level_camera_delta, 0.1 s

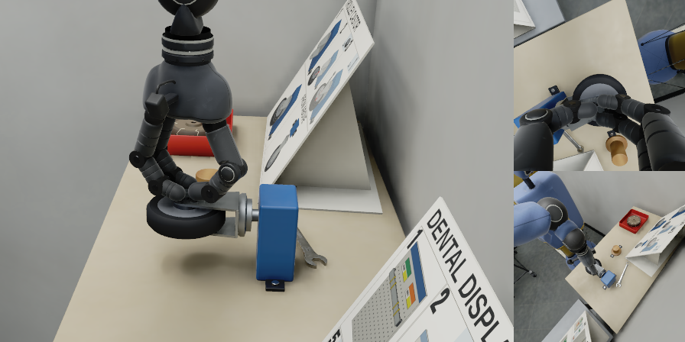R -70 394 841, 0 100 1, -90 0 44, 0, tips 0 -15 158, 15 6 159, -15 6 159. Base. Camera 494, 2 39 92, 100 -4 0

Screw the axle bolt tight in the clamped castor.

R499500501500549500501t500503498i500499500m500499500 B500500500
